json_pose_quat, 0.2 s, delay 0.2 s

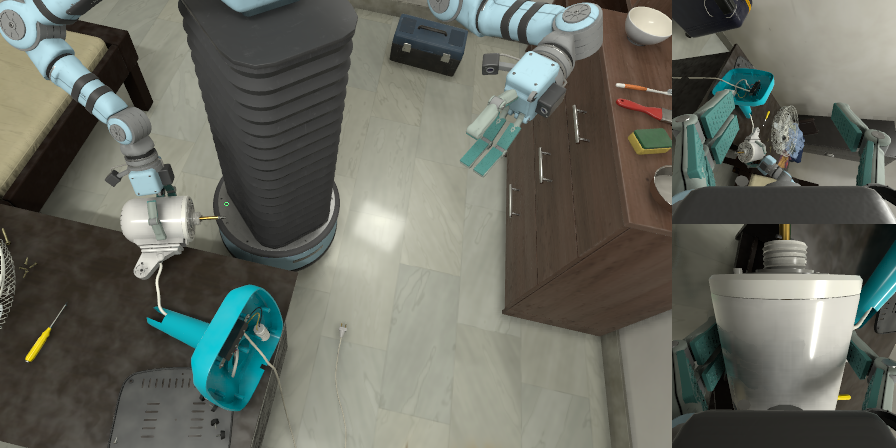R 245 -403 90, 46 -11 -88, 79 -40 46, 105. L 614 22 500, 22 -90 -38, -6 -40 91, 96. Camera 805 -392 966, -36 32 -88, 54 83 9
{"right": {"position": [0.245, -0.403, 0.090], "rotation": [0.175, 0.818, 0.520, 0.170], "gripper": 0.105}, "left": {"position": [0.614, 0.022, 0.500], "rotation": [0.547, 0.830, 0.036, 0.109], "gripper": 0.096}}

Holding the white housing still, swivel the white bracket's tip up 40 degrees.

{"right": {"position": [0.243, -0.381, 0.096], "rotation": [0.172, 0.829, 0.505, 0.169], "gripper": 0.096}, "left": {"position": [0.613, 0.024, 0.501], "rotation": [0.547, 0.829, 0.036, 0.109]}}
